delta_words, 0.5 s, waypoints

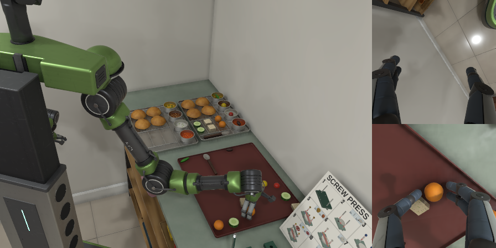R 288 1124 952, 0 100 0, -50 0 -87, 48, tips 0 -33 145, 12 32 147, -12 32 147. L -658 1268 1459, 3 93 37, -35 36 -87, 126, tips 0 75 145, 12 -74 147, -12 -74 147. Base. Camera 2002, 2 59 80, 100 -3 0

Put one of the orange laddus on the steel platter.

R right 0 close 15t500507500i500490500m500492500 L right 0 B500500500
